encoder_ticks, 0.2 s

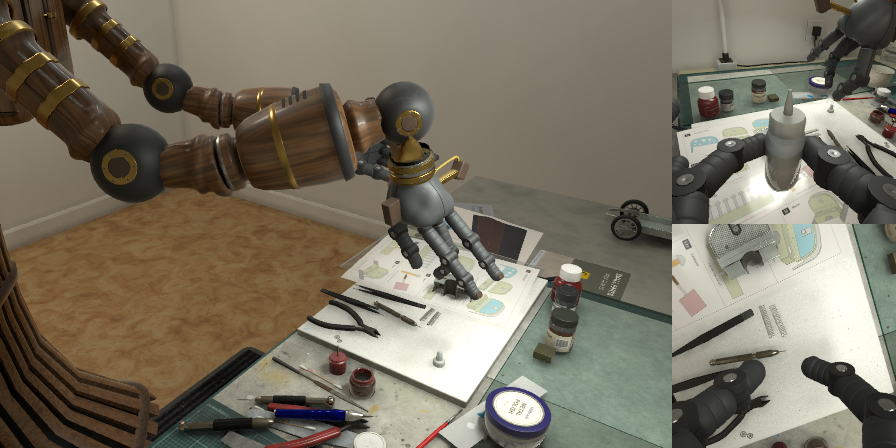R joints 40 17 65 19 -93 54, 699 -363 844, 24 7 -97, 49 -87 6, 25, tips 0 -22 145, 23 103 129, 0 20 147, -23 103 129. L joints 40 -13 43 71 -61 -1, 718 -117 894, 31 -93 -17, -95 -32 0, 18, tips 0 20 144, 23 -77 145, 0 -17 146, -23 -77 145. Torso joints 729. Camera 431 -1039 1239, 17 89 -42, 98 -19 2
2503,2237,2787,2267,994,2664,25,0,-22,145,23,103,129,0,20,147,-23,103,129,2506,1897,2539,2854,1349,2042,18,0,20,144,23,-77,145,0,-17,146,-23,-77,145,729

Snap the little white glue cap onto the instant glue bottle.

2474,2286,2764,2309,1069,2718,25,0,-23,145,23,102,129,0,21,147,-23,102,129,2505,1897,2540,2854,1349,2042,4,0,-4,133,23,-77,145,0,19,127,-23,-77,145,729
